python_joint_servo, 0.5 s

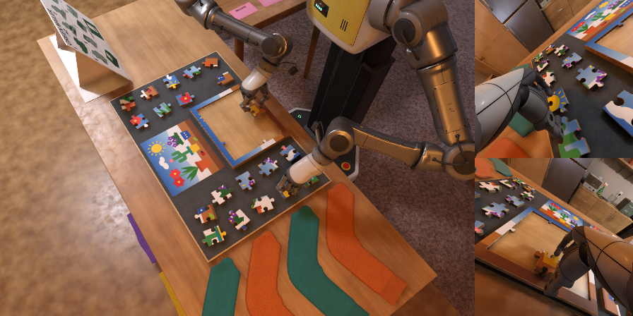R joints 66 31 -87 131 -155 98 -64, 397 -8 888, 2 12 -99, 100 -2 2, 26, tips 15 21 122, 17 78 124, 7 49 68, -12 47 61. L joints 1 56 -34 135 13 -72 57, 466 305 876, 1 0 -100, -100 3 -1, 30, tips 14 -19 122, 16 -83 123, 7 -47 80, -10 -43 71. Torso joints 786. Base. Camera 883 606 1896, -27 -41 -87, -83 56 0
right.servo_j([1.149, 0.535, -1.521, 2.291, -2.700, 1.712, -1.120])
right.gripper.move(0.026)
right.move_thumb(0.015, 0.021, 0.122)
right.move_index(0.017, 0.078, 0.124)
right.move_middle(0.007, 0.049, 0.068)
right.move_ring(-0.012, 0.047, 0.061)
left.servo_j([0.015, 0.982, -0.602, 2.361, 0.234, -1.256, 0.990])
left.gripper.move(0.030)
left.move_thumb(0.014, -0.019, 0.122)
left.move_index(0.016, -0.083, 0.123)
left.move_middle(0.007, -0.047, 0.080)
left.move_ring(-0.010, -0.043, 0.071)
torso.move(0.786)
base.move(0.000, 0.000, 0.000)

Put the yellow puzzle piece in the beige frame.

right.gripper.move(0.011)
right.move_thumb(0.016, 0.033, 0.120)
right.move_index(0.019, 0.065, 0.120)
right.move_ring(-0.011, 0.047, 0.061)
left.servo_j([0.008, 0.973, -0.610, 2.339, 0.215, -1.229, 0.979])
left.move_thumb(0.015, -0.019, 0.122)
left.move_ring(-0.011, -0.043, 0.071)
